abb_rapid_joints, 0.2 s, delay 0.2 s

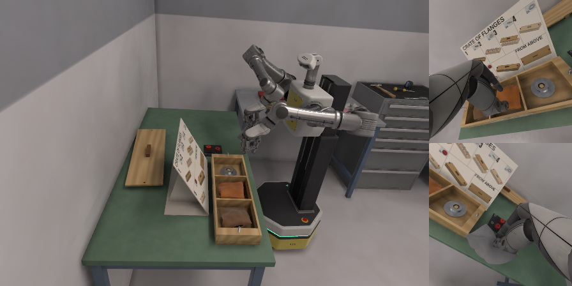R joints 127 14 -85 91 -91 83 -72, 438 210 199, 0 0 -100, 100 -6 0, 0, tips 17 40 135, 18 56 136, 7 49 68, -11 47 60. L joints 67 113 -61 111 -87 58 -149, 503 478 212, 0 0 -100, -98 -18 0, 14, tips 15 -29 134, 16 -72 135, 7 -47 80, -11 -43 71. Torso joints 610. Base. Camera 814 1509 866, -12 -85 -51, -99 10 7
T_ROB_R: MoveAbsJ [127.2,13.6,-85.3,91.0,-91.4,83.1,-71.9], vmax, fine, tool0;
T_ROB_R: g_MoveTo 0.0;
T_ROB_R: Set_thumb [16.7,39.6,134.5];
T_ROB_R: Set_index [18.1,55.5,135.7];
T_ROB_R: Set_middle [6.9,48.5,67.6];
T_ROB_R: Set_ring [-10.8,46.9,60.1];
T_ROB_L: MoveAbsJ [67.2,113.5,-60.7,110.6,-87.0,58.1,-148.7], vmax, fine, tool0;
T_ROB_L: g_MoveTo 13.9;
T_ROB_L: Set_thumb [15.1,-29.3,134.1];
T_ROB_L: Set_index [16.3,-72.1,135.4];
T_ROB_L: Set_middle [6.8,-46.8,80.1];
T_ROB_L: Set_ring [-10.5,-43.3,71.2];
Set_torso [609.6];
Set_base [0.0,0.0,0.0];

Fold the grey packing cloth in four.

T_ROB_R: MoveAbsJ [127.2,13.9,-85.3,91.4,-91.5,83.0,-71.8], vmax, fine, tool0;
T_ROB_R: Set_thumb [20.7,72.3,119.5];
T_ROB_R: Set_index [24.4,23.3,118.6];
T_ROB_R: Set_middle [6.9,48.0,68.0];
T_ROB_R: Set_ring [-10.8,47.0,60.1];
T_ROB_L: MoveAbsJ [67.4,113.3,-60.4,110.7,-87.2,58.5,-148.5], vmax, fine, tool0;
T_ROB_L: g_MoveTo 14.1;
T_ROB_L: Set_thumb [14.7,-29.3,134.1];
T_ROB_L: Set_index [16.3,-71.2,135.2];
T_ROB_L: Set_middle [6.7,-46.6,80.1];
T_ROB_L: Set_ring [-10.5,-43.3,71.3];
Set_base [0.1,93.1,0.0];
